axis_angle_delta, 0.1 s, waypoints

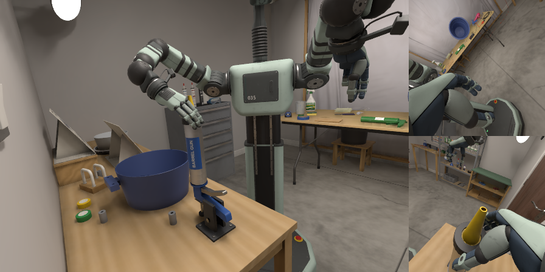R 496 -186 338, -39 31 -86, 64 77 -1, 79, tips 13 -6 104, 17 85 105, 3 85 105, -11 86 102. L 489 223 376, -1 -1 -100, 87 -49 0, 46, tips 13 -10 104, 20 -69 105, 5 -68 105, -8 -34 56. Base. Camera 1052 32 433, -92 -30 -24, -29 95 -10

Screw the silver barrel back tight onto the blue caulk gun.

right position: -0.1 0.1 0.0; rotation: 0.02 0.00 1.00 27.9; gripper: 7.9; thumb: 0.0 -0.1 0.0; index: 0.0 0.1 0.0; ring: 0.0 0.0 0.0
left position: -0.1 0.1 0.0; rotation: 0.14 0.30 0.94 0.5; gripper: 4.6; thumb: 0.0 0.0 0.0; index: 0.0 0.0 0.0; middle: 0.0 0.0 0.0; ring: 0.0 0.0 -0.1
base: 0.0 0.0 0.0
